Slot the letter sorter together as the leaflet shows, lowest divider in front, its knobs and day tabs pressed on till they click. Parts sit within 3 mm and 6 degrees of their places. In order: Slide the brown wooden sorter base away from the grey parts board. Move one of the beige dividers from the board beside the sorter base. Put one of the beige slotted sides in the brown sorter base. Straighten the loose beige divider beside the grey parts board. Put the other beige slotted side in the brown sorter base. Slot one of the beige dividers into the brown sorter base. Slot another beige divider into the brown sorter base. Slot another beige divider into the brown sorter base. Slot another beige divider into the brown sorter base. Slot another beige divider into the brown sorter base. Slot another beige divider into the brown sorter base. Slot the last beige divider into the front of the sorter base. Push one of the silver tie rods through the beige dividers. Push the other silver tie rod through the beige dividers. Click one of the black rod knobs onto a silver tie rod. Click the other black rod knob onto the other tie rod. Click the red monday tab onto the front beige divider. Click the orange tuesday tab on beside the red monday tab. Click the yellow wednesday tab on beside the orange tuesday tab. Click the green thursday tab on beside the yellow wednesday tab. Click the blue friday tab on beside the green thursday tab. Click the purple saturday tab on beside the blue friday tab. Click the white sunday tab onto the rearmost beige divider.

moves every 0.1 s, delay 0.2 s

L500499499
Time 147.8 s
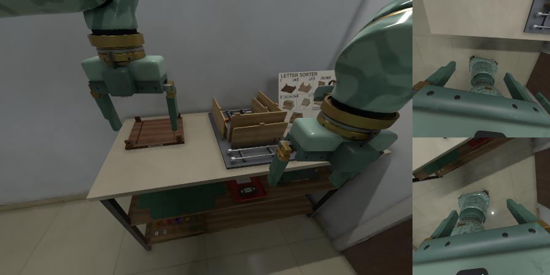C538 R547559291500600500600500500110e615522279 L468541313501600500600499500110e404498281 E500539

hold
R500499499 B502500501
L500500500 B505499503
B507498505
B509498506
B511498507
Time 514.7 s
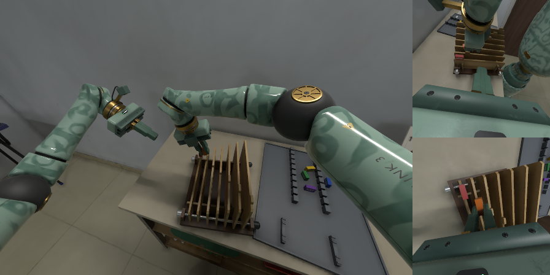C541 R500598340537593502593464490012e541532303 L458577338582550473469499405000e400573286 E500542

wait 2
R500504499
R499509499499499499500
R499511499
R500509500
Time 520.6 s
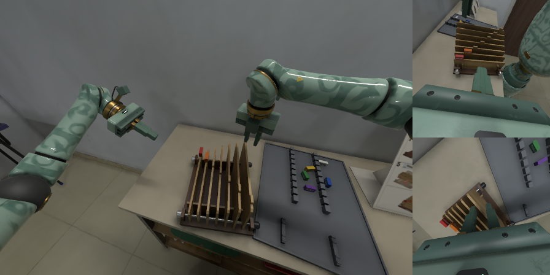C541 R542585340507599510581500441022e597530297 L458577339582550473469500405000e400573286 E500542

R557516502498520502500
R556519502498520502500
R555521502498519502500
R554524502499519502500
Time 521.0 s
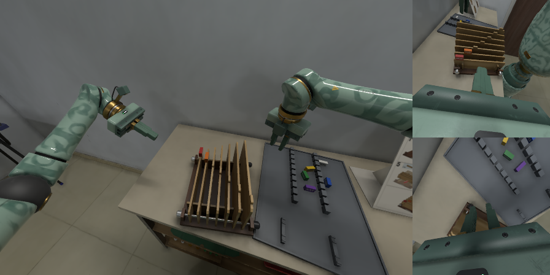C541 R567592341506600505560500420022e611535287 L458577339582550473469500405000e400573286 E500542

R553526503499519502500
R552528503499518502500
R552528503499518502500
R549528502500517502500
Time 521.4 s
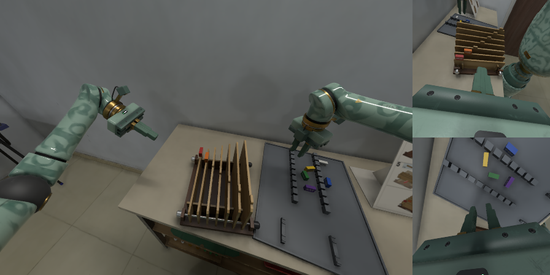C541 R589602342504600501536499407022e620540279 L458577339582550473469500405000e400573286 E500542

R544525502500515502500
R534519502500512502500
R524512501500509501500
R513506500501505500500
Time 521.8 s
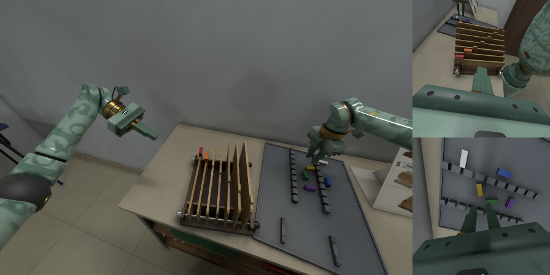C541 R610614343500600499512499401022e623546274 L458577339582550473469500405000e400573286 E500542

R505502500
R501500500
hold
hold
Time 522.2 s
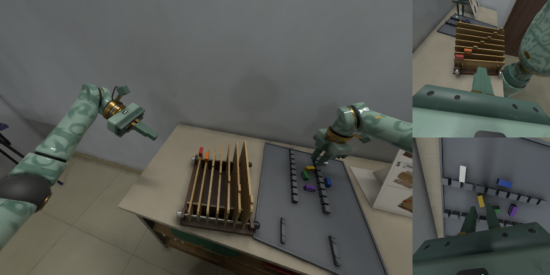C541 R614616343500600500507500400022e624547273 L458577339582550473469500405000e400573286 E500542

hold
R500505499
R499511500
R499519500
R500523500499501500500
R500523500
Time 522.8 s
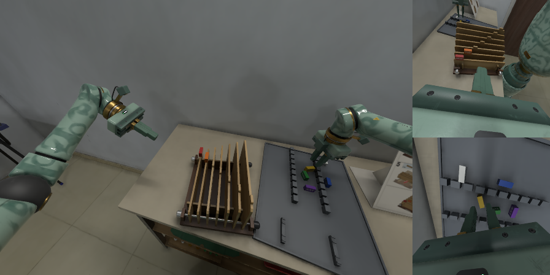C541 R614618343500600500507500400022e623548274 L458577339582550473469500405000e400573286 E500542

R500520500
R500516499
R500512499
R500507500
